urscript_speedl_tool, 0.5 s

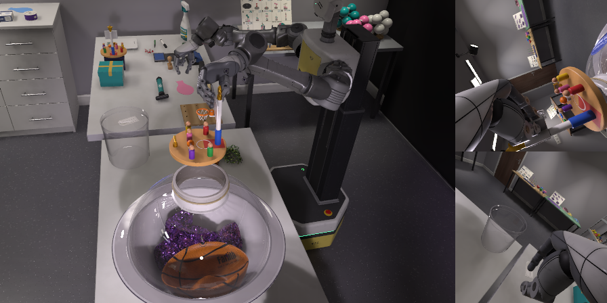R -164 881 1708, -7 100 -1, -94 -7 -33, 11, tips 15 31 134, 16 70 136, 7 47 80, -11 43 71. L -9 567 933, 2 31 -95, 100 3 3, 0, tips 17 -42 134, 25 -56 135, 6 -57 134, -12 -56 131. Base. Camera 1204, 3 62 78, 100 -5 0

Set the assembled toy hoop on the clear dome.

speedl(in_tool([0.000, 0.000, 0.000, 0.00, 0.00, 0.00]), a=5) # right
rq_move(229) # right
set_thumb([0.000, 0.000, 0.000]) # right
set_index([0.000, 0.000, 0.000]) # right
set_middle([0.000, 0.000, 0.000]) # right
set_ring([0.000, 0.000, 0.000]) # right
speedl(in_tool([0.000, 0.000, 0.000, 0.00, 0.00, 0.00]), a=5) # left
rq_move(255) # left
set_thumb([-0.002, 0.000, 0.000]) # left
set_index([0.000, 0.000, 0.000]) # left
set_middle([0.000, 0.000, 0.000]) # left
set_ring([0.000, 0.000, 0.000]) # left
set_base([0.020, 0.142, 0.011])
